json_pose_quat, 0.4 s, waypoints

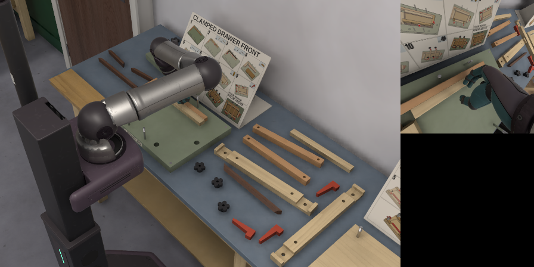R 509 216 86, -16 28 -95, 47 -82 -33, 27, tips 15 26 124, 23 68 125, 6 68 125, -10 40 66, -22 39 60. Base. Camera -436 -1008 1440, 46 53 -71, 75 -66 0
{"arm": {"position": [0.509, 0.216, 0.086], "rotation": [0.159, -0.953, -0.254, 0.044], "gripper": 0.027, "thumb": [0.015, 0.026, 0.124], "index": [0.023, 0.068, 0.125], "middle": [0.006, 0.068, 0.125], "ring": [-0.010, 0.040, 0.066], "little": [-0.022, 0.039, 0.060]}, "base": [0.000, 0.000, 0.000]}

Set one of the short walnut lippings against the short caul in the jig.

{"arm": {"position": [0.535, 0.349, 0.086], "rotation": [0.067, -0.865, -0.496, 0.039], "index": [0.024, 0.067, 0.125], "middle": [0.006, 0.067, 0.125], "little": [-0.021, 0.039, 0.060]}}
